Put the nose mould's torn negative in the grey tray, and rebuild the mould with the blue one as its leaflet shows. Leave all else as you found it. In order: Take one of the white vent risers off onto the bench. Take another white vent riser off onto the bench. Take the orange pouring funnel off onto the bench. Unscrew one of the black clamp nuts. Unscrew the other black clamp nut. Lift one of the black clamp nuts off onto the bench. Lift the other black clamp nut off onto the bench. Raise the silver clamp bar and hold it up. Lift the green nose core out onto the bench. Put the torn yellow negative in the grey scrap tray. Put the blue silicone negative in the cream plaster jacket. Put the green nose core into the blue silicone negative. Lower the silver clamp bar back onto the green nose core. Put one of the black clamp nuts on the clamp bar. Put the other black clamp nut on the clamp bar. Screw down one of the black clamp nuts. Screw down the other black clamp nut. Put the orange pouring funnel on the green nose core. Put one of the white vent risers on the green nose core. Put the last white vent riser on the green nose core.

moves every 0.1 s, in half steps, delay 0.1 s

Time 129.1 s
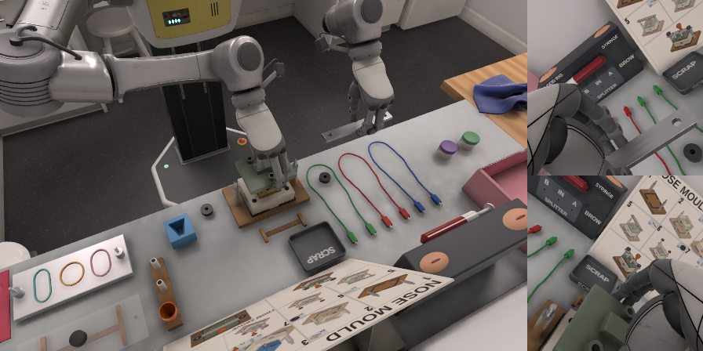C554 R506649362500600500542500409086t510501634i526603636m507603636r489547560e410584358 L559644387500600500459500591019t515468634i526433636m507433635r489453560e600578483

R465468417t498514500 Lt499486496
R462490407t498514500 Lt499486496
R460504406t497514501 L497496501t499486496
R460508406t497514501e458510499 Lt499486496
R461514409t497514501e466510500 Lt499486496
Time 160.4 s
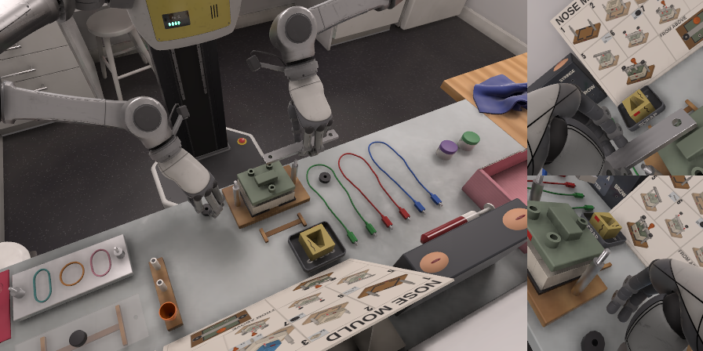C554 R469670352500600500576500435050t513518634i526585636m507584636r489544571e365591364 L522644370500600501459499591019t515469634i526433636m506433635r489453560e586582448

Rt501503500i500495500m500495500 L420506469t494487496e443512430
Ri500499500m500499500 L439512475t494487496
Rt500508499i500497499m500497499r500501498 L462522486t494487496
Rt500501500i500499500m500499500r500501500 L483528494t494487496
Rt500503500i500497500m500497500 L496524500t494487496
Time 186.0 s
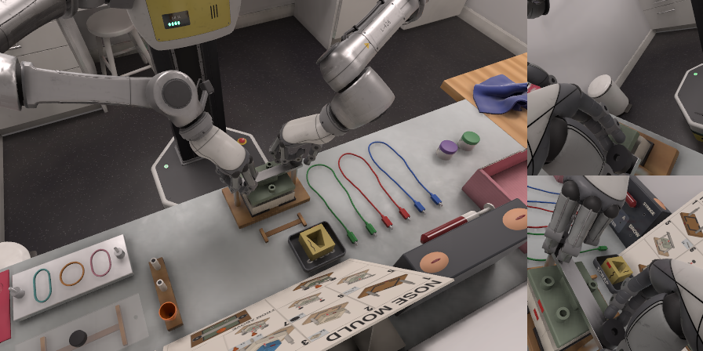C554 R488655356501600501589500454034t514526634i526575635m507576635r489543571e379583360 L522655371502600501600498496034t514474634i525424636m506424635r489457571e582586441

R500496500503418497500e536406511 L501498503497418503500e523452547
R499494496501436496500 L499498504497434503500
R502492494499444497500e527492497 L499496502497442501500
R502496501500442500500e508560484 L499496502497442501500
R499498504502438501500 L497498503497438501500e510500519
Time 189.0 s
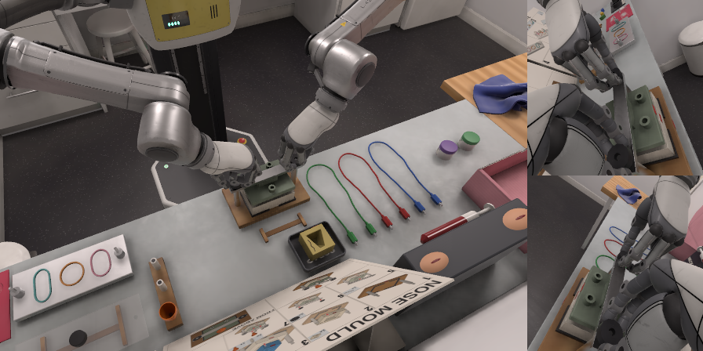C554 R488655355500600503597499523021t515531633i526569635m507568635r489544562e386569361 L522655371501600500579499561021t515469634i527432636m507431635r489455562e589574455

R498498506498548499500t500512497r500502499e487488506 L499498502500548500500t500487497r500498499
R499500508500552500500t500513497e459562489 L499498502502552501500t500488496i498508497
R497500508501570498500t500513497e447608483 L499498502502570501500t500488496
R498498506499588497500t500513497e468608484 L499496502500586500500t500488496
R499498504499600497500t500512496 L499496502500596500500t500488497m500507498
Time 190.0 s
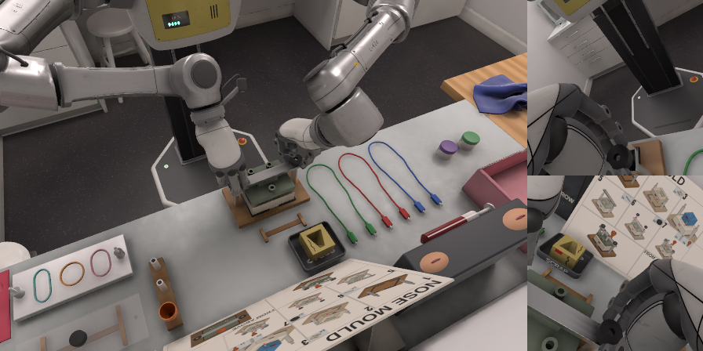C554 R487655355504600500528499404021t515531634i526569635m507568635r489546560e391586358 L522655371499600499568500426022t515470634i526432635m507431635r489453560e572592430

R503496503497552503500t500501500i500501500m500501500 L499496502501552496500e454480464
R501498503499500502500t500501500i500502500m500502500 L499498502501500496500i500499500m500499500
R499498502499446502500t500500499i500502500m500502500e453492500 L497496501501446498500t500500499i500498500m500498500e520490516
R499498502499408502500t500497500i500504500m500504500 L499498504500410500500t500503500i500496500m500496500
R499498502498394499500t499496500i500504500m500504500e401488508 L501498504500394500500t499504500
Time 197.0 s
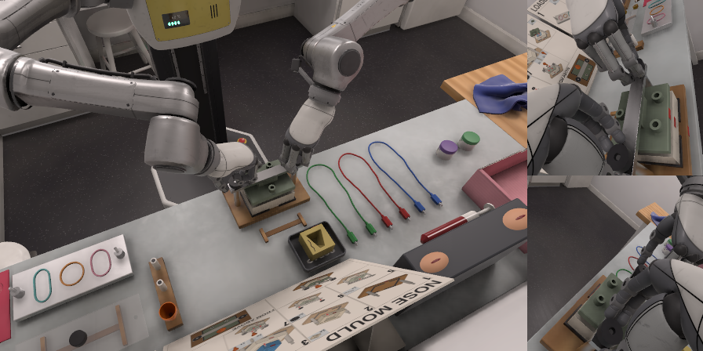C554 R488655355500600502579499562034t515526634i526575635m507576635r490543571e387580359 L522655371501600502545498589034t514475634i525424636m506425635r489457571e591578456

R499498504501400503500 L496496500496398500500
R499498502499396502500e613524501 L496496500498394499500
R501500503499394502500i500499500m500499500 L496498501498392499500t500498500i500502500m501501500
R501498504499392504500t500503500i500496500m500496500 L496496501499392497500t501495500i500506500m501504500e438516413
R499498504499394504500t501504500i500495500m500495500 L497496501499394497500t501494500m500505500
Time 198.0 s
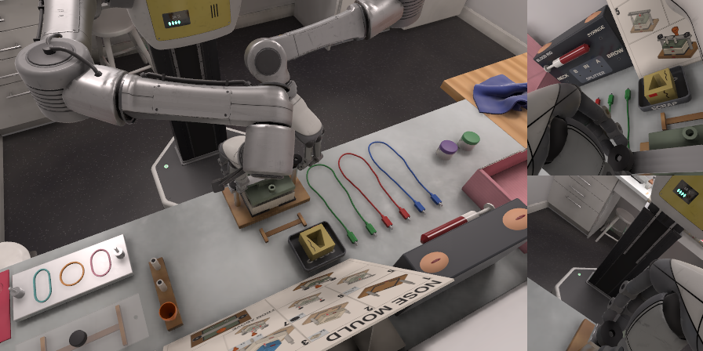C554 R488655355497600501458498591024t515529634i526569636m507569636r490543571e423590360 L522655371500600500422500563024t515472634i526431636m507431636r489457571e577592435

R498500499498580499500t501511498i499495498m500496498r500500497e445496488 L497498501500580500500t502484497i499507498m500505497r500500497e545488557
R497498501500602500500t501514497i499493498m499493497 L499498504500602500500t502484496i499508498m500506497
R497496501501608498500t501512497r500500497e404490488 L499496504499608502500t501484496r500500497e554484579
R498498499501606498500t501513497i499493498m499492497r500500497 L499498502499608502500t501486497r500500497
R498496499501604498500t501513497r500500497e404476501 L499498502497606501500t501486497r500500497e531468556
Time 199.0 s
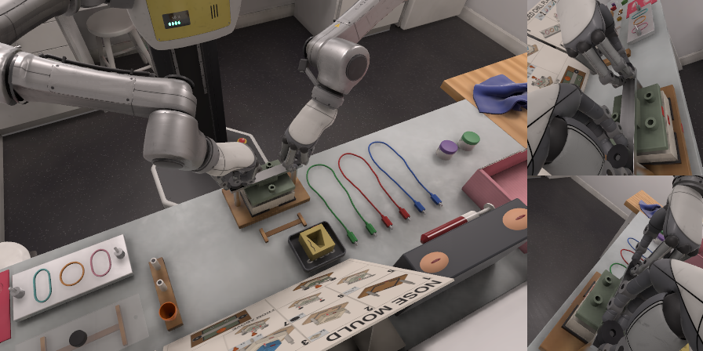C554 R488655355499600503592500539021t515531634i526568635m506569635r490544563e386578359 L522655371500600500568499574021t515469634i526431636m507431635r489456563e590575456

R496498499499564497500t500512497r500501498e491448514 L497498501500562500500t501486496i498509497m499507497
R497498501499558497500t500512497e471506504 L499498502499558502500t501486496r500498499
R497498503499564497500t500512497r499502499e455570494 L497498501500566500500t501486496
R497498503499580497500t500513497 L497496501501578498500t501487496
R497498501499594497500t500512497 L497496501503590499500t501487497m500506498
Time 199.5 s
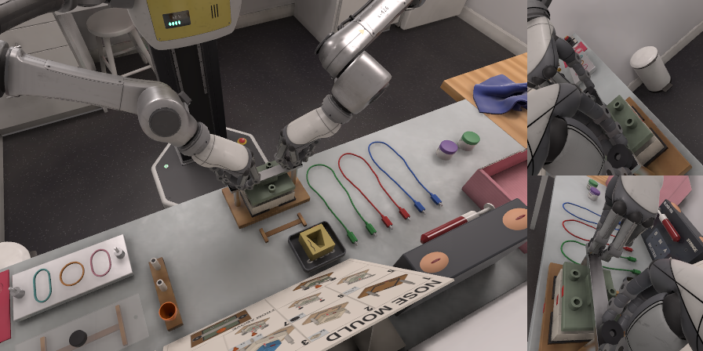C554 R488655355501600502598500480021t515531634i526568635m506569635r489546560e379574361 L522655371500600499597500523021t515469634i526431636m506431635r489453560e587581450

R499498502499602497500t499512497 L499498504503598499500t501486497
R499498502498606499500t499512497 L499498504503604499500t501486497e432530418
R499498502498606499500t499513496 L499498502501606498500t501486496
R499496502497608501500t500506499i499497499m500496499e600518488 L497498501501608498500t500493498i500504499m500503499e422512422
R499496502497610501500t500501500i500501500m500501500 L499498504501608496500t500500499i500499500m500499500
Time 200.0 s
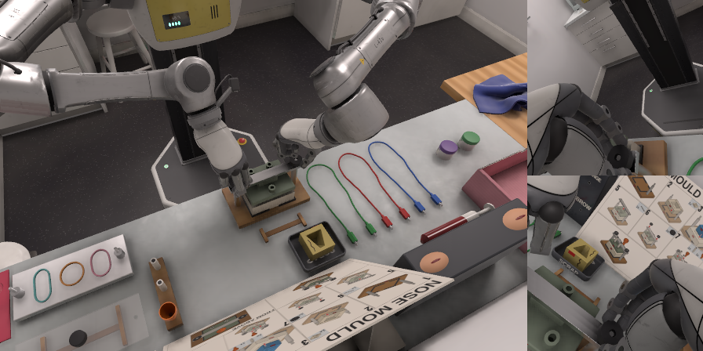C554 R488655355504600501541499409021t515530634i526567635m506569635r489547560e386589358 L522655371499600499577500436021t515469634i526431635m506432635r489453560e574591433

R499496502497586503500t500499500e591508495 L499496504501586496500t500501500
R499498504499542504500m500501500 L499498502502544494500
Ri500501500m500501500 L499498502i500499500m500498500
Rt500500499i500502500m500502500 Lt500501500i500499500m500498500
Rt499496500i500505500m500505500 Lt499504500i500495500m500495500
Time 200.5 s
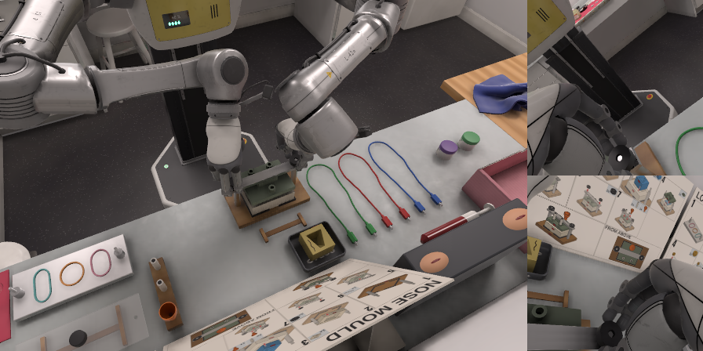C554 R488655355503600499494499400025t515528634i526570635m506570635r489547560e403591357 L522655371500600500538500407025t515471634i526430636m506430635r489453560e563592423

Rt499496500i500505500 Lt499505500i500495500m500495500r500502505
Rt500497500r500499502 L501498503500500500500t500502500r500503507
Rt500500501r500498505 Lr500503507
R501498504t500501500i499501500m500501500r501497507 Lr500501506
Rr501498507
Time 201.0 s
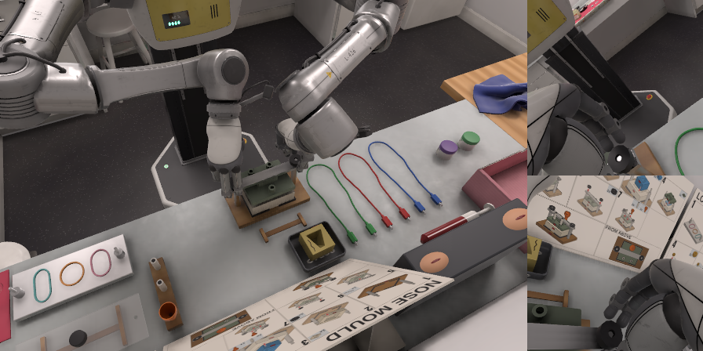C554 R488655355502600498494499400034t514525634i526575635m506575635r489545563e404591357 L522655371500600500538500407034t514475634i526424636m506425635r489456568e563592423

Rr500499506 Lr500500503
Rr500500504
R499498502500494500500 L499498502500492500500
R500498500500456500500 L499498502500456500500
R500498500500414500500e415492501 L499500502498414499500e548498539
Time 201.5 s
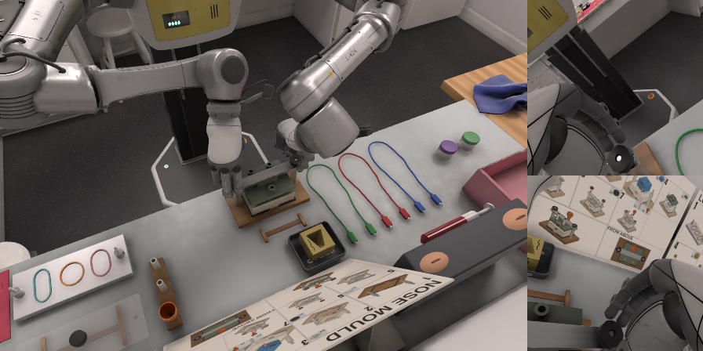C554 R488655355502600499495499400034t515526634i525575635m506576635r489543571e403591357 L522655371500600500540500408034t514474634i526424636m506425635r489457571e563592423

R497496501501394498500 L499498504498394499500
R497496503501392498500e398482511 L500496504499392502500e570488566
R497498503501392498500 L501496503499394504500
R497498501501394498500e439464514 L501498503497396503500
R497498501501400496500 L501498503497402503500
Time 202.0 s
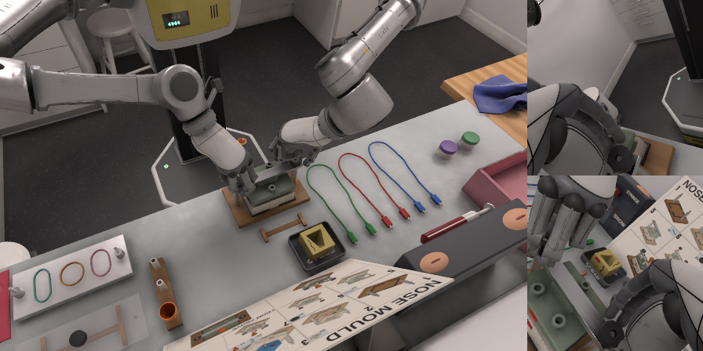C554 R488655356501600501575500434034t515526634i525575635m506576635r489543571e381586359 L522655371501600501596499472034t514474634i526424636m506425635r489457571e579589438

R498496499501406496500e507416511 L501498503497410503500e538460559
R499496497501420496500 L499498504497422501500
R500494494501434498500e539444504 L499496504497432501500
R501496498501440498500e522516493 L499498502497438501500
R501496503502436501500 L499498502497436501500e509482522
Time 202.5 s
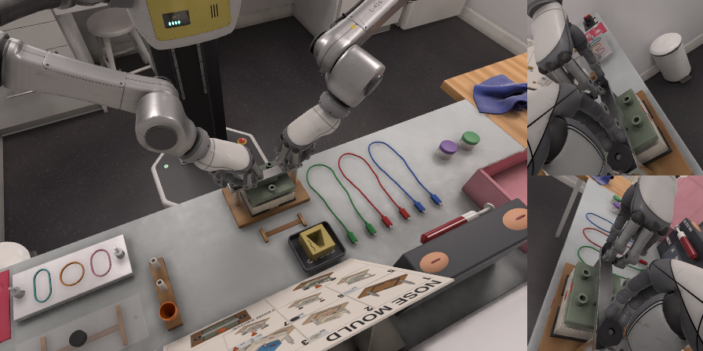C554 R488655355501600502599499512034t515526634i525575635m506576635r489543571e382569361 L522655371501600501585499553034t514474634i526424636m506425635r489457571e588578452

R497498503502430501500 L497498503497432501500e517524523
R500496504502424501500 L493498506497424501500
R501498504502418501500 L499500504497414501500
R501498504502408501500 L497498501497406501500
R501498503501400503500 L497498501496400501500
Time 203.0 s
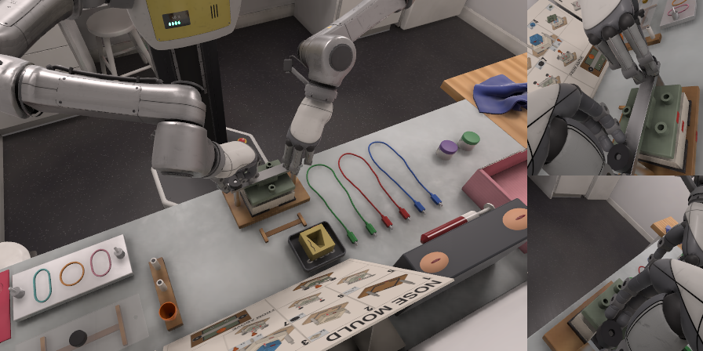C554 R488655355500600502569498572034t515526634i525575635m506576635r489543571e390584358 L522655371500600502531499595034t514474634i526424636m506425635r489457571e592583457

R499498502501396503500e615528500 L496498501496394499500
R499500504499392502500e619510507 L497498501499392497500t500499500i500501500e454526421
R499498504499390502500t501503500i500496500m500496500e616498515 L496498501501390498500t501496500i500505500m501503501
R499498504499392504500t501504500m500495500 L496496501499390497500t501495500i500506500m501504501
R499498502499424504500i500495500 L496496501499424496500t501495500i500506500m500505500
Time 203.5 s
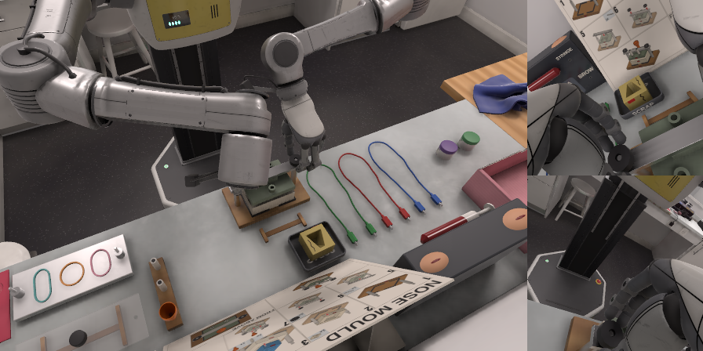C554 R488655355499600502489498599033t515526634i525575635m506575635r489543571e415590358 L522655371498600500447499585031t515473634i526426636m506425635r489457571e583593443

R499498502t501503500i500495500m500495500 Lt500501500i500506500m500506500
Rt500503500i500495500m500495500 Lt500501500i500503500m500506500
R497498503499504502500t500503500i500501500 L499498504501504498500t500499500m500501500
R497498501499536502500i500498499m500499499e486496497 L499500504500536500500t501492498i499504498m500502498r500500499e522488521
R497500501497576501500t501508498i499496498m500498498r500500498 L497500503500576500500t501487497i499507498m499505497r500500497
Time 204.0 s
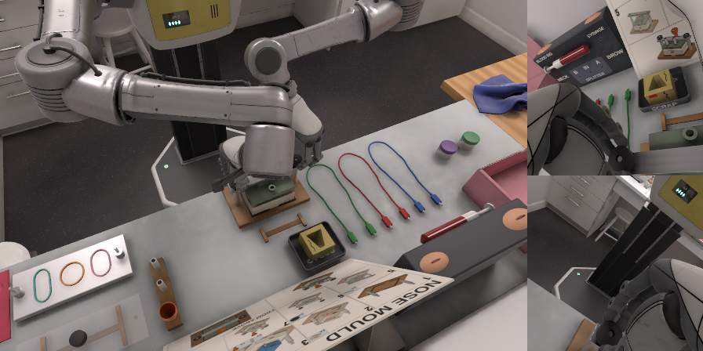C554 R488655355498600501458498591023t515530634i526570636m506568636r489543571e423590360 L522655371500600500422500563025t515472634i526431636m507431636r489457571e577594435

R497498501498600499500t501512496i499493498m500495497r500500497 L499498504500602500500t501484496i499508498m500507497
R497496501501608498500t501514496m500494498r500500497e402492488 L499498504500610500500t501486497i499508498r500500497e557482583
R496496500501606498500t501513496r500500497 L499498504500608500500t501486497r500500497
R496496501501604498500t501514497i499493499r500500497e402472500 L499496502499606502500t501486496r500500497
R495496502501600496500t501513497r500500497 L501498504499602504500t501486496r500500497
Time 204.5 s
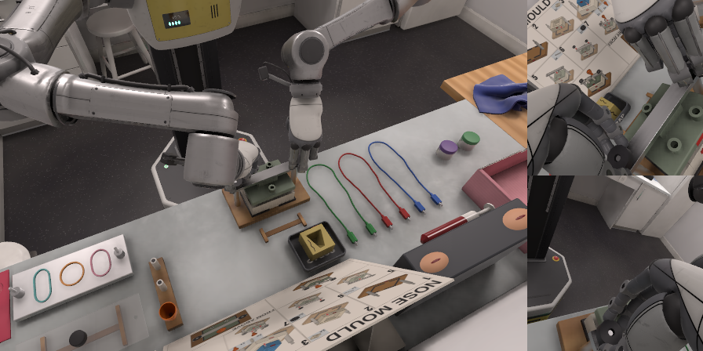C554 R488655355497600501548500588021t515531634i526569635m506568635r489544567e403587357 L522655371501600501506499600021t515469634i526432636m507431635r489456567e589589452

R497496503501592496500t501513496r500500497 L501498504499596504500t501486496r500499497
R497498503499584497500t501513496r500501497e444448514 L499498502499586502500t500487496r500499497
R497498503499578497500t501514496r500501497 L502498501499578502500t500487496i498509497m499508497r500499497
R497498501499572497500t501513497e485426518 L502496501499568502500t500487496e487498476
R497498501499564497500t501513497r500501498 L500496500499560502500t500487497r500499498
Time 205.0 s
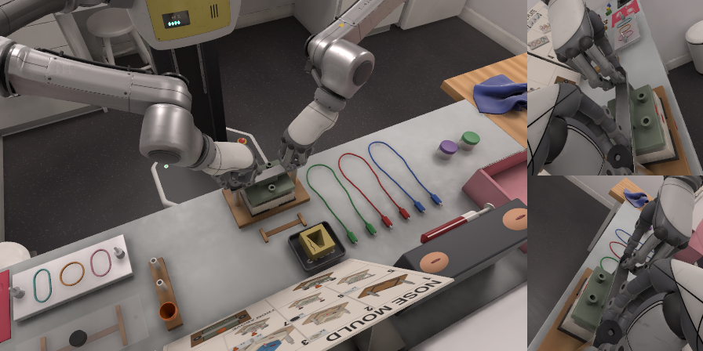C554 R488655355500600502596500528021t515531634i526569636m506568635r489545562e385574360 L522655371501600500576499565021t515469634i526432636m507431635r489455562e589575455

R498498506501556498500t501513497e483488506 L499498502500556500500t500487497m500507498
R499500508501558498500t501513497r500501499e458564493 L500498500500560500500t500487497r500498499
R498500506499574497500t501514496r500501499e455598488 L497498501503574499500t500487496
R498498506499590497500t501514496 L499496502503588499500t500487496
R501498504499600497500t501513496 L499498502502598501500t500486496
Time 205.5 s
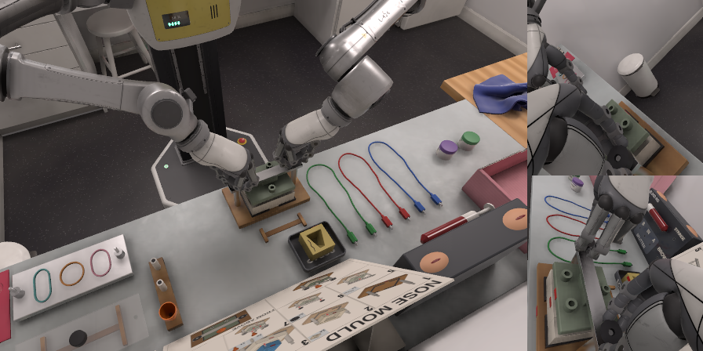C554 R488655355501600502594500467021t515531634i526569636m506568635r489546560e379576361 L522655371501600500599499510021t515469634i526433635m507431635r489453560e587584448

R502498505499606497500t501513497 L499498502500602500500t500486497i499508498
R502498505498608499500t501513497e578530484 L499498502501606498500t500486497e427520416
R502498505497608501500t500508498i499496499m500497499 L499498502501608498500t500491498i499505499m500504499
R503498503497608501500t500502500i500499500m500499500e610512489 L499498502503608499500t500498500i499500500m500501500e417506425
R503498503497592501500t500500499i500501500m500501500 L499498502503592497500t500500499i500499500m500499500
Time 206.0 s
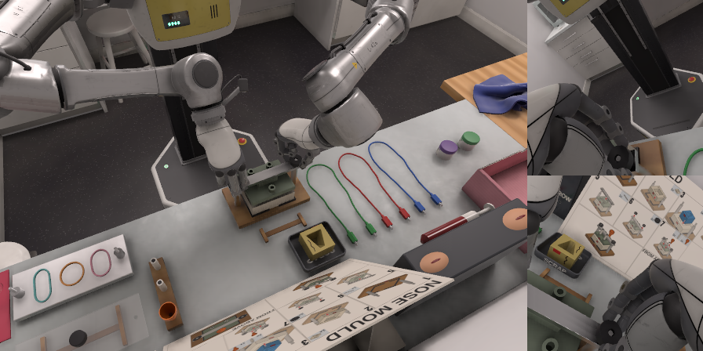C554 R487655355503600500536499407021t515531634i526569636m506568635r489546560e391588357 L522655371499600499573500432021t515470634i526433636m507431636r489453560e572592430

Rt500500499 L497498501501548496500t500500499
R501498503499494504500i500502500m500502500 L497498501499494497500t500500499i500499499m500499499e491474495
R501496503499442502500t500500499i500502500 L499498502499440497500t500501500m500499500e527480520
R499496502500406500500t500497500i500505500m500504500 L501496503501406498500t499504500i499496500m500496500
R497498501500394500500t499496501i500506500m500506500r500498504e397488509 L501498503500394500500i499493500m500494500r500502504
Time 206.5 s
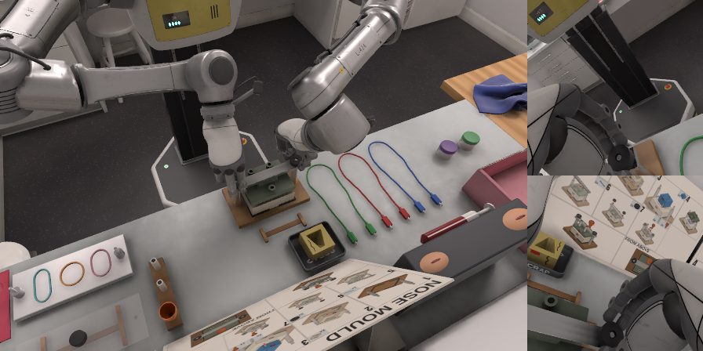C554 R488655355502600499524499403026t515528633i526571636m506570635r489546560e398588357 L522655371501600500564499423026t515472634i526430635m507429635r489453560e566589425

R497500501500392500500i500504500m500506500r500499506 L501498503499392502500t500502500m500495500r500501505
R497496501501394498500t500499501m500503500r500499507e426472515 L501498503499396502500i500497500m500498500r500501506e565482573
R497496501501398496500t500501500r500499506 L503496503499400502500r500501506
R499496502503402497500r500499505 L501496503497404501500r500501505e544460565
R499498502503410497500e526406512 L500498504497414503500r500502504
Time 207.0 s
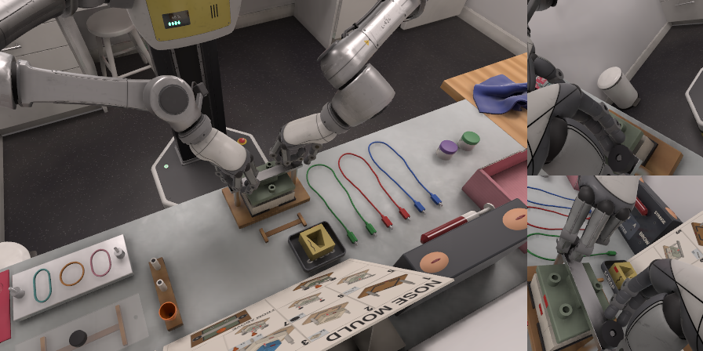C554 R488656356501600501593500464035t514525634i526576636m506576635r489544568e378581360 L522655371502600501600498507034t514474634i525424635m507424635r489455568e583585443

R501494498501428496500 L501496503497430503500
R501494496499442497500r500500501e532470501 L501498503497438501500
R501496498500444500500e513540488 L499498502497442501500
R497498501502440501500 L497498503497440501500e506476519
R499498504502436501500 L494500504498438499500e520530522
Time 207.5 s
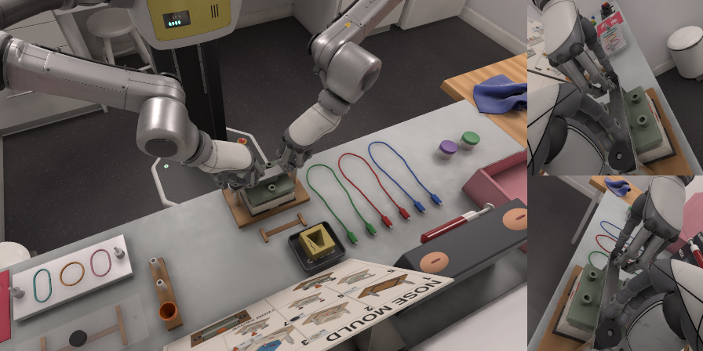C554 R488655355501600502597499526034t514525634i526576636m506576635r489544571e383571361 L523655371500600501577499564034t514474634i525424635m507424635r489457571e587572453

R502498507502428501500 L495500507498428499500
R502498505502418501500 L501500504497414501500
R501498503501408503500e585550489 L499498502496404501500
R499498502499400502500 L498496499496398499500
R499498502499396502500 L496496499496394499500
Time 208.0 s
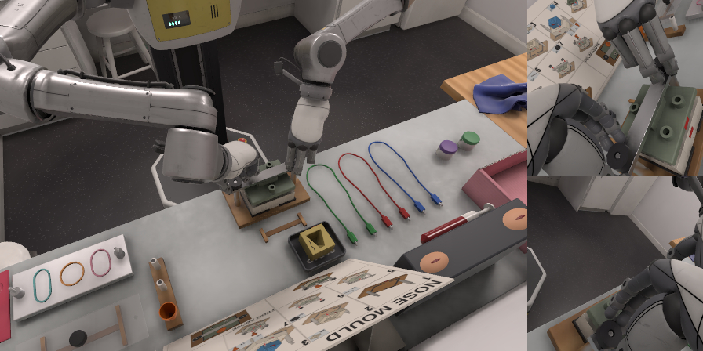C554 R488655355500600502554499584034t514526634i526576636m506576635r489544571e394586357 L522655371500600501513499599034t514474634i525424635m507424635r489457571e591584456

R497500501501394503500t500501500i500498500e617524507 L496496501498392499500i500501500m500501500
R499500502499392504500t501505500i500494500m500496500 L496498501498390499500t500497500i500504500m500505500
R499498504499392504500i500494500m500495500e606506518 L497496501499392497500t501496500i500505500m500505500e434516414
R499496504499424504500t501505500i500493500m500495500 L497496501499422496500i500505500m500505500
R499496502497466503500t501504500m500495500 L497494501499464496500t500497501i500505500m500505500
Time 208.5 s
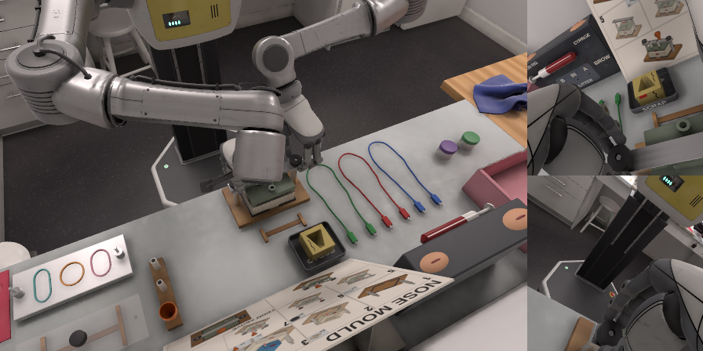C554 R488655355499600502462498593026t515529634i526571636m506572635r489544571e420591359 L522655371498600500426499567027t515471634i525428635m507429635r489457571e580592438

R497500503497492503500t500499500i500498499m500495500 Lt500502500i500505500m500505500
Rt500501500i499496499m501500500 Li500501500m500506500
Rt501507498i499494498m500499499r500500499 L497498501t500496499i500503499m500502499
Rt501513497i499492498m500497498r500500497 Lt501489498i499505498m500504497r500499498
Rt501512497 Lt501484497i499507498m499506497r500500497
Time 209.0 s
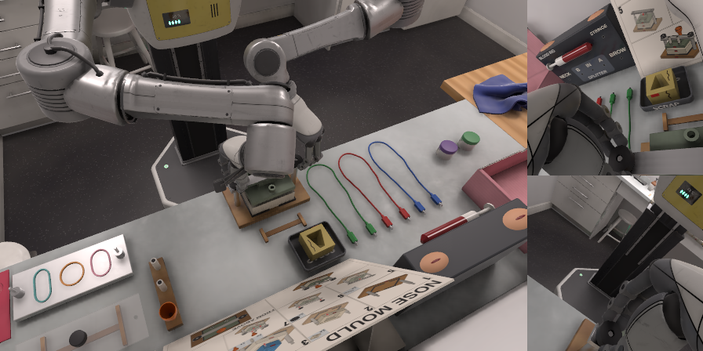C554 R488655355498600501456498590024t515530635i526569636m507570635r489544571e423590360 L522655371500600500421500561024t515472634i526431636m507433636r489457571e576592434

R496498500t501511497r500500497 Lt501488497r500500497
Rt501511497r500500497 Lt501489497r500500497
Rt501511497m500496498r500500497 Lt501489497i499507498r500500497
Rt501512497i498492498m500495498r500500497 Lt500488497r500500497
Rt501514496m500494498r500501497 Lt500488497r500500497
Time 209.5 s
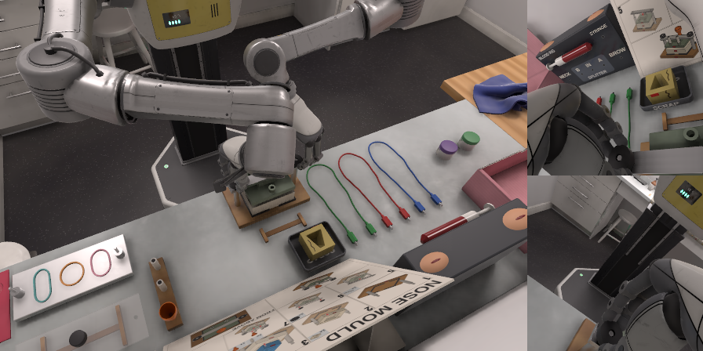C554 R488655355497600500456498590022t515531634i526568636m507569635r489544566e423590360 L522655371500600500421500561021t515469634i526431635m506433635r489456566e576592434

R496498500500512500500t501515496i498491498r500501497 L497498501500514500500t500487497i499508498m500506497r500499497
R496498500500552500500t501515496r500501497 L497498501500554500500t500487497r500499497
R496500500500590500500t501514496e435498487 L497498501500590500500t500487497e552490566
R496498500500608500500t501514496r500501498 L497498501500606500500t500486497r500499498
R496498499501610498500t501515496e401490491 L497498501500608500500t500487497e556482578
